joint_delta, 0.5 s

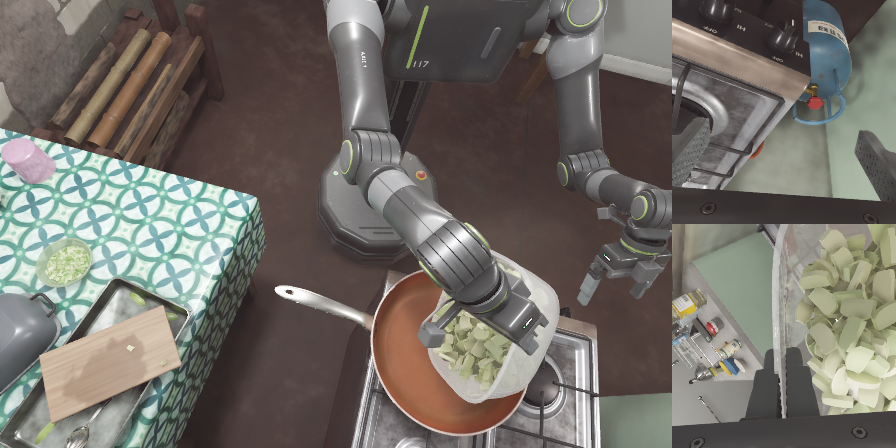R joints 78 8 50 -131 86 77, 769 -9 310, 38 67 -64, -62 -33 -71, 3. L joints 41 22 97 18 -108 17, 649 298 124, 48 5 -88, -11 99 0, 110. Torso joints 686. Camera 854 -326 875, -43 8 -90, 3 100 8

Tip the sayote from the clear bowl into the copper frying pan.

R452562509648446538497 L499500501500499500500
